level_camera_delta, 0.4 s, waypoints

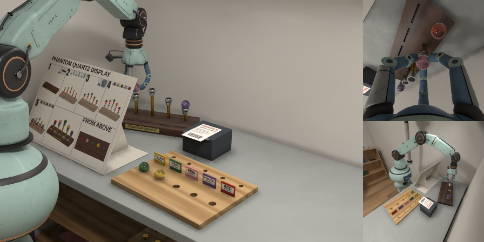R -163 551 1658, 0 100 0, 32 0 95, 26, tips 0 -21 145, 18 10 145, -18 10 145. Base. Camera 683, 0 38 92, 100 -1 0

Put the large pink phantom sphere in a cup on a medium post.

R501509500500500500485t500519490i475486485m523486486 B500500500
